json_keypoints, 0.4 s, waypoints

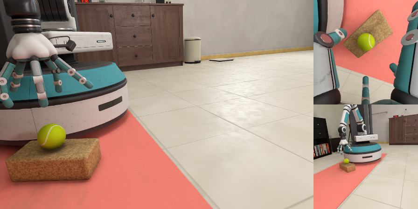R 323 -279 228, -1 0 -100, 38 -92 0, 129, tips 0 -73 147, 113 -37 129, 43 59 147, -43 59 147, -109 -35 133. Camera 822 -575 342, -46 83 -30, 88 47 -5
{"arm": {"points": [323.8, -278.2, 348.0, 294.6, -209.5, 228.1, 351.5, -347.5, 228.0], "thumb": [0.0, -72.9, 146.7], "index": [113.1, -37.0, 128.9], "middle": [42.7, 58.6, 146.8], "ring": [-42.9, 58.7, 147.0], "little": [-109.1, -35.1, 132.7]}}

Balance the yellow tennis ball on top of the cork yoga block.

{"done": true}
